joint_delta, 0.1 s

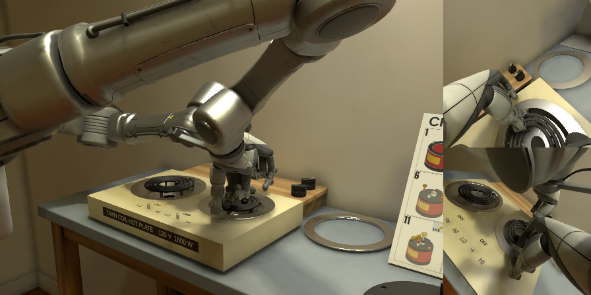R joints 101 73 -110 125 -118 36 -111, 502 -168 80, -8 11 -99, 92 39 -3, 14, tips 16 29 122, 18 73 124, 7 47 79, -11 43 71. L joints 70 14 -65 96 35 -92 89, 641 -141 80, -3 -11 -99, -100 1 3, 14, tips 16 -29 123, 17 -72 124, 7 -47 80, -11 -43 71. Torso joints 635. Base. Camera -81 -773 412, 67 70 -23, 72 -70 -2

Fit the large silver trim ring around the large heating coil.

R500497502499499502503501t500500500i500500500m500500501r500500500 L499502500504500499500501t500500500i500500500m500500500r500500500 B500500500
